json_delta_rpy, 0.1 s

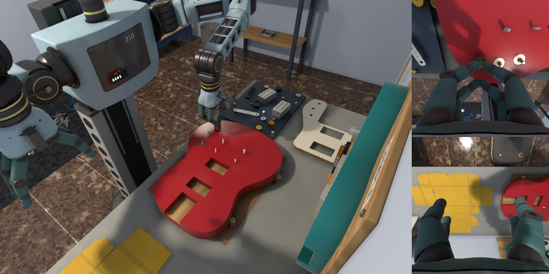R 354 -361 321, 0 0 -100, 0 100 0, 112, tips 19 -66 131, 19 66 131, -19 66 131, -19 -66 131. L 347 123 83, 0 0 -100, 0 -100 0, 1, tips 19 9 131, 19 -8 132, -19 -7 131, -19 4 131. Base. Camera 777 -415 684, -47 53 -71, 80 60 -7

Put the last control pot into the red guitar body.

{"left": {"position": {"x": 0.0, "y": 0.1, "z": -2.0}, "grip": 0.00}}
